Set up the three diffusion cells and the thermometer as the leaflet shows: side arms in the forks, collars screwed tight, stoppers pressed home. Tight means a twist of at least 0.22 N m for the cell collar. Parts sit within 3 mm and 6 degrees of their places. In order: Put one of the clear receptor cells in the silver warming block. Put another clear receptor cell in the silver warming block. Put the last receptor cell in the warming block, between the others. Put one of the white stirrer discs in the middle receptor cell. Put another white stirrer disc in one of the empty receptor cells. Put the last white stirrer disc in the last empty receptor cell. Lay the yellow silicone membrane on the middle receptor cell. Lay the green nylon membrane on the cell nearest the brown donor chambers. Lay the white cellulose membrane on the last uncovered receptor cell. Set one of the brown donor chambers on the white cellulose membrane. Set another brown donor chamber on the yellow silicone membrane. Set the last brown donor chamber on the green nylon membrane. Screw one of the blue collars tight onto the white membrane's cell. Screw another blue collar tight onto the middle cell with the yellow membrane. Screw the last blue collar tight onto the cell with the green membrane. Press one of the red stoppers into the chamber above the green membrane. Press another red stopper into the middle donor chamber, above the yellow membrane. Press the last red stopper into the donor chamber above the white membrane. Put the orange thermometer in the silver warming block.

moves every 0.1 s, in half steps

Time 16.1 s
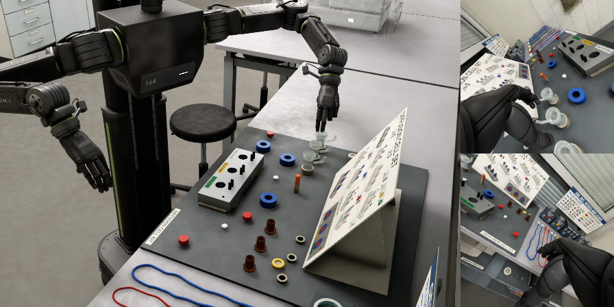C533 R424656464500600500582500443080t513490603i518589604m503590605r489590602l476588586e339624512 L574667558500600500512500599059t513495605i520424606m505424605r492466555l482467550e556609648

L532528577498440499500
L523528555500462500500i500499500
L512524532
hold
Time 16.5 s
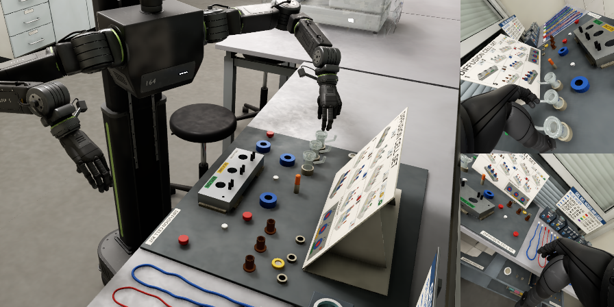C533 R424655464500600500582500443080t513490603i518589604m503590605r489590602l476588586e339624512 L577671566500600500491500600063t513498605i520423605m505423605r492466555l483467550e551612657

hold
hold
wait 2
L499514504t500496500i500505500m500505500
L500530506t500491500
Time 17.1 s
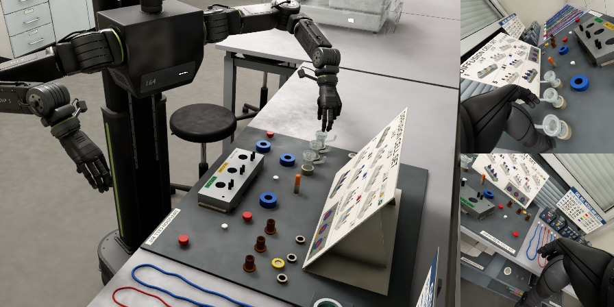C533 R424656464500600500582500443080t513490603i518589604m503590605r489590602l476588586e339624512 L577672567500600500491500600062t513498605i520424605m505424605r492466555l483467550e551612658

L500544506t500496500i500505500m500505500
L500550506t500497500i500505500m500505500
L500546506i500501500m500501500
L499540504t500489499i500505500m500505499r500500499l500500499
